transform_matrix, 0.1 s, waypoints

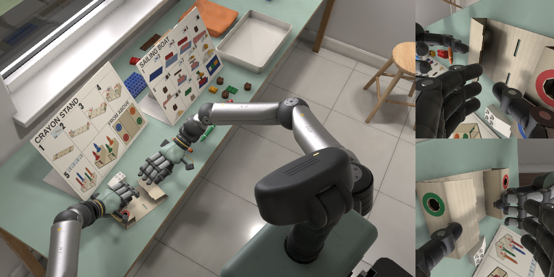R 619 -69 84, 1 84 -53, 1 53 85, 68, tips 0 -36 146, 23 51 147, 0 50 147, -23 50 146. L 630 28 74, 9 -82 -57, -4 56 -82, 12, tips 0 18 147, 23 -11 147, 0 -11 147, -23 -11 147. Base. Camera -32 379 1336, 41 -45 -79, -71 -71 3
right matrix: -1.000 0.008 0.013 0.619 0.015 0.535 0.845 -0.069 0.000 0.845 -0.535 0.084; gripper: 0.068; thumb: 0.000 -0.036 0.146; index: 0.023 0.051 0.147; middle: 0.000 0.050 0.147; ring: -0.023 0.050 0.146
left matrix: -0.995 -0.045 0.091 0.630 -0.100 0.564 -0.820 0.028 -0.015 -0.825 -0.566 0.074; gripper: 0.012; thumb: 0.000 0.018 0.147; index: 0.023 -0.011 0.147; middle: 0.000 -0.011 0.147; ring: -0.023 -0.011 0.147
base: 0.000 0.000 0.000

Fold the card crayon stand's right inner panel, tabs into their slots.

right matrix: -1.000 0.009 0.013 0.619 0.016 0.537 0.844 -0.067 0.000 0.844 -0.537 0.083; gripper: 0.090; thumb: 0.000 -0.058 0.145; middle: 0.000 0.051 0.147; ring: -0.023 0.051 0.146
left matrix: -0.995 -0.048 0.084 0.627 -0.097 0.543 -0.834 0.026 -0.006 -0.838 -0.545 0.064; gripper: 0.010; thumb: 0.000 0.016 0.146; index: 0.023 -0.012 0.147; middle: 0.000 -0.012 0.147; ring: -0.023 -0.012 0.147
base: 0.000 0.000 0.001
